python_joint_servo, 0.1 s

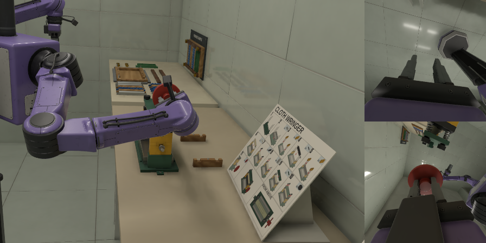R joints 112 147 78 111 9 -96 97, 266 -492 290, 70 72 -3, -63 59 -51, 31. L joints 101 62 102 102 -24 -143 -125, 478 300 302, 0 0 -100, -68 -74 0, 43. Torso joints 757. Base. Camera -672 -1145 605, 80 51 -32, 56 -83 8
right.servo_j([1.960, 2.558, 1.368, 1.945, 0.158, -1.683, 1.690])
right.gripper.move(0.031)
left.servo_j([1.761, 1.080, 1.788, 1.773, -0.419, -2.489, -2.175])
left.gripper.move(0.043)
torso.move(0.757)
base.move(0.000, 0.000, 0.000)

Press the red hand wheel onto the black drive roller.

right.servo_j([1.881, 2.549, 1.210, 1.865, 0.223, -1.686, 1.463])
right.gripper.move(0.000)
left.servo_j([1.763, 1.079, 1.787, 1.773, -0.418, -2.490, -2.174])
